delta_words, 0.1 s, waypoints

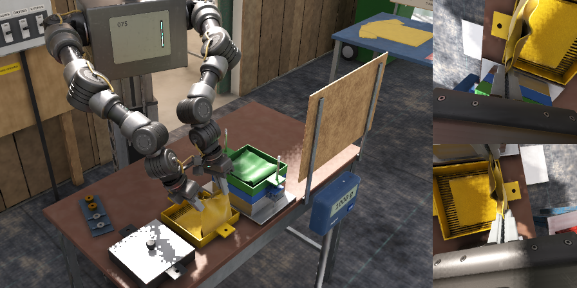R -46 913 1038, 47 87 15, 69 -26 -67, 3. L 31 914 1118, 28 95 -9, -69 27 67, 3. Base. Camera 1049, 0 55 83, 100 -1 0

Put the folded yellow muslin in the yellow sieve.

R left 16 down 16 away 16 close 3 L left 15 down 14 away 16 tipaway 0 open 2 B500500500
